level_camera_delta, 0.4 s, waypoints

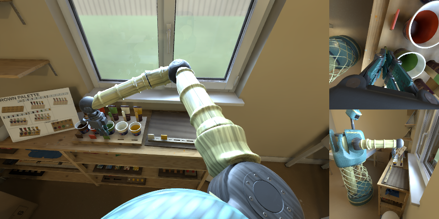R -382 640 491, 0 100 0, 6 0 100, 4. Base. Head -37 42. Camera 740, 0 67 74, 100 0 0

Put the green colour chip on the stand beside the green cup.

R500510500500500500496 B500500500
